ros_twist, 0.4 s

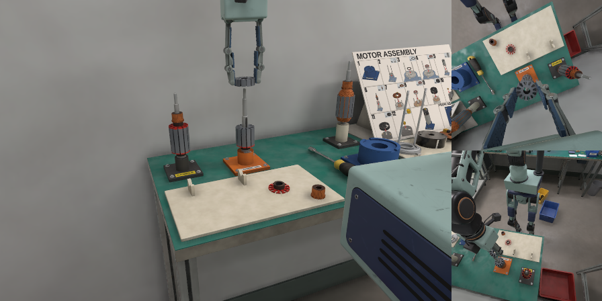R 624 93 243, 0 0 -100, 7 100 0, 49. Base. Camera -102 312 362, 90 -21 -38, -24 -97 -4

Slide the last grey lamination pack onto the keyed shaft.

twist: {linear: {x: 0.042, y: -0.014, z: -0.003}, angular: {x: 0.01, y: 0.00, z: -0.02}}
gripper: {position: 0.039}
cmd_vel: {linear: {x: 0.000, y: 0.000}, angular: {z: 0.000}}
